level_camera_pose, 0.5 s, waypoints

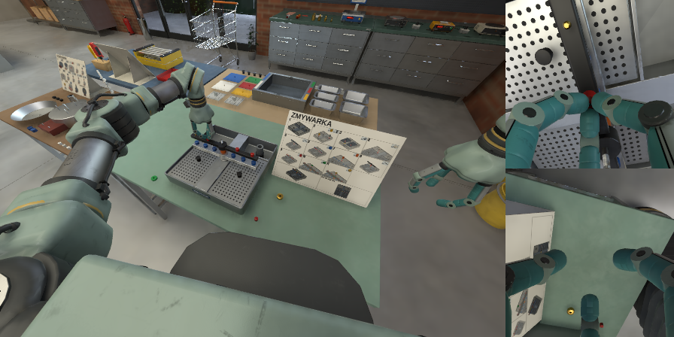R 450 368 225, 0 100 0, -66 0 -75, 48, tips 0 -32 147, 28 16 147, -28 16 147. L -199 481 573, 0 100 0, 19 0 98, 4, tips 0 11 146, 8 -5 146, -9 -5 145. Base. Camera 654, 0 78 63, 100 0 0
R613592306500600500434500425048t500500500i500500500m500500500 L450620393500600500519500598004t500500500i500500500m500500500 B500500500

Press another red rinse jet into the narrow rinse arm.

R612592306500600500434500425048m499499500 L450623393500600500519500598000t500495498i494503497m505503497
